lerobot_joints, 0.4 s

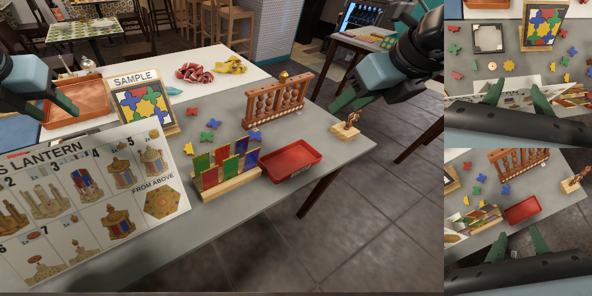R joints 136 59 -91 117 -88 84 44, 494 -258 336, 41 9 -91, 25 -97 1, 47. L joints 103 62 -51 120 -103 108 61, 480 335 332, 42 8 -91, 19 -98 0, 55. Torso joints 443. Base. Head 0 47. Camera 173 0 555, 68 0 -73, 0 -100 0
{"right_j1.pos": 135.7, "right_j2.pos": 58.9, "right_j3.pos": -91.3, "right_j4.pos": 116.8, "right_j5.pos": -88.3, "right_j6.pos": 83.9, "right_j7.pos": 44.3, "right_grip.pos": 42, "left_j1.pos": 102.6, "left_j2.pos": 61.6, "left_j3.pos": -50.9, "left_j4.pos": 119.5, "left_j5.pos": -103.0, "left_j6.pos": 107.9, "left_j7.pos": 60.6, "left_grip.pos": 50, "t1.pos": 443.2, "forward.pos": 0.0, "left.pos": 0.0, "turn_left.pos": 0.0, "pan.pos": 0.0, "tilt.pos": 47.1}

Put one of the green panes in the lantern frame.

{"right_j1.pos": 128.8, "right_j2.pos": 50.3, "right_j3.pos": -92.4, "right_j4.pos": 113.0, "right_j5.pos": -85.5, "right_j6.pos": 72.6, "right_j7.pos": 20.4, "right_grip.pos": 37, "left_j1.pos": 102.7, "left_j2.pos": 61.6, "left_j3.pos": -50.8, "left_j4.pos": 119.5, "left_j5.pos": -102.9, "left_j6.pos": 107.9, "left_j7.pos": 60.6, "left_grip.pos": 50, "t1.pos": 442.9, "forward.pos": -0.1, "left.pos": 0.0, "turn_left.pos": 0.0, "pan.pos": 0.0, "tilt.pos": 47.1}
